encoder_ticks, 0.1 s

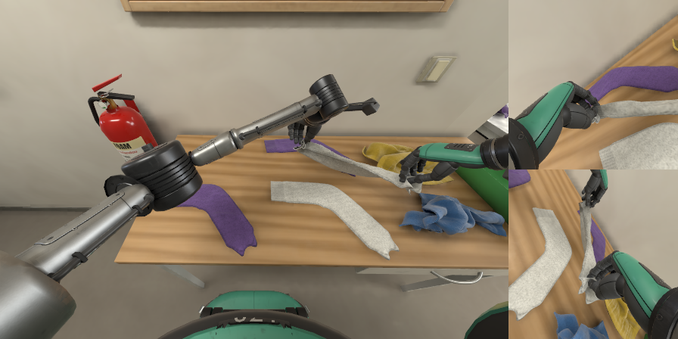R joints -11 53 37 118 78 -84 -24, 393 -406 969, 0 -1 -100, 86 51 -1, 0, tips 15 47 121, 21 58 126, 3 56 125, -12 51 122, -27 53 110. L joints 75 -9 -68 69 28 -88 64, 547 -163 966, -1 0 -100, -100 4 1, 0, tips 18 -53 119, 24 -61 126, 3 -54 124, -12 -52 121, -28 -54 109. Torso joints 266. Base. Head 0 43. Camera 126 0 1317, 66 0 -75, 0 -100 0
1921,2646,2464,3396,2933,1087,1776,0,15,47,121,21,58,126,3,56,125,-12,51,122,-27,53,110,2902,1947,1274,2828,2362,1041,2772,0,18,-53,119,24,-61,126,3,-54,124,-12,-52,121,-28,-54,109,266,0,0,2048,2047,2537

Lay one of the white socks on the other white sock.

1911,2632,2445,3394,2914,1111,1765,0,20,78,102,19,33,114,5,46,120,-12,50,122,-28,53,110,2914,1965,1222,2831,2394,1072,2805,0,21,-76,102,20,-35,115,4,-46,120,-12,-52,121,-28,-54,109,266,0,0,2048,2047,2537
